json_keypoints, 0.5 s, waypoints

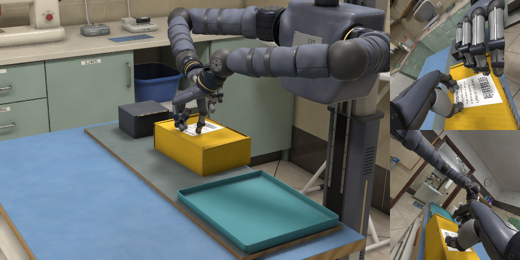R 423 -20 1021, 16 68 -72, 17 70 70, 44, tips 15 15 124, 21 74 126, 4 74 125, -12 74 122, -27 77 109. L 531 28 984, 0 0 -100, -46 89 0, 31, tips 15 -24 125, 24 -70 125, 6 -69 125, -9 -40 66, -21 -39 59. Base. Camera 1355 1385 1562, -49 -80 -35, -85 52 1
{"right": {"points": [404.0, -101.1, 1107.3, 417.4, -42.3, 998.7, 428.2, 2.6, 1043.4], "thumb": [15.1, 15.1, 124.3], "index": [21.0, 74.4, 125.8], "middle": [3.6, 74.2, 125.4], "ring": [-12.4, 74.3, 121.9], "little": [-27.5, 76.8, 108.9]}, "left": {"points": [531.2, 27.4, 1103.8, 519.8, 50.3, 983.8, 542.8, 5.3, 983.7], "thumb": [15.3, -23.9, 124.6], "index": [24.1, -70.3, 125.3], "middle": [6.1, -68.6, 125.1], "ring": [-9.4, -39.6, 65.7], "little": [-20.8, -38.7, 59.3]}, "base": [0.0, 0.0, 0.000]}

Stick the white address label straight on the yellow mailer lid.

{"right": {"points": [366.6, -151.0, 1134.5, 380.7, -90.9, 1027.2, 390.8, -48.7, 1069.2], "thumb": [14.8, 19.1, 124.3], "index": [21.1, 74.6, 125.9], "middle": [3.6, 74.4, 125.5], "ring": [-12.4, 74.7, 121.9], "little": [-27.4, 77.1, 108.9]}, "left": {"points": [492.4, 6.5, 1099.8, 476.4, 37.3, 981.9, 500.8, -10.1, 978.3], "thumb": [15.3, -24.0, 124.6], "index": [24.4, -72.0, 125.6], "middle": [6.9, -73.6, 127.1], "little": [-20.6, -38.7, 59.1]}}
